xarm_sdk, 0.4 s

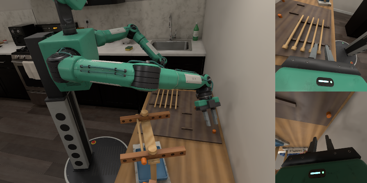R 762 -332 927, 14 -57 -81, 97 24 0, 30. L 565 174 892, -21 -82 -53, -97 25 1, 26. Base. Camera 427 -956 1504, -3 86 -51, 100 -2 -8
right.set_servo_cartesian([762.2, -331.7, 926.6, 179.8, 35.9, 104.0])
right.set_gripper_position(230)
left.set_servo_cartesian([564.6, 173.8, 892.0, 178.8, -57.9, -103.2])
left.set_gripper_position(199)
base.move(0.0, 0.0, 0.0)

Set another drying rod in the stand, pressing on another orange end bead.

right.set_servo_cartesian([796.7, -300.9, 904.7, 179.7, 44.4, 104.9])
left.set_servo_cartesian([568.8, 188.0, 887.9, 178.6, -57.8, -103.5])
base.move(-0.2, 0.0, 0.0)
